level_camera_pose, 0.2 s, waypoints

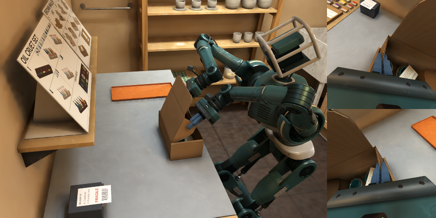R 80 706 1159, -80 59 -7, -3 7 100, 3. L 127 710 947, -75 60 -27, -39 -7 92, 3. Base. Camera 1728, 2 55 83, 100 -3 0
R520676540420559493497507600003 L532677487425560473461493592003 B500500500

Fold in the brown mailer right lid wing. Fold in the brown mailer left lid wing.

R523681540411545492496510599005 L535682487417546470461490592005
